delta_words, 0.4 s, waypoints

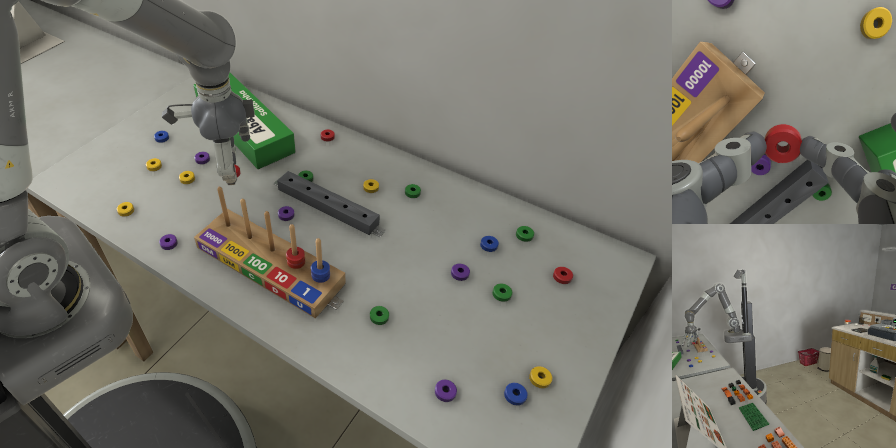R -230 754 866, 0 100 1, -11 -1 99, 29, tips 0 -28 175, 30 99 173, 0 24 177, -30 100 174. Base. Camera 880, -1 73 68, 100 2 0

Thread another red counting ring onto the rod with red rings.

R right 50 up 46 near 64 cw 17 close 14t500517494i500495503m500476491r500494502
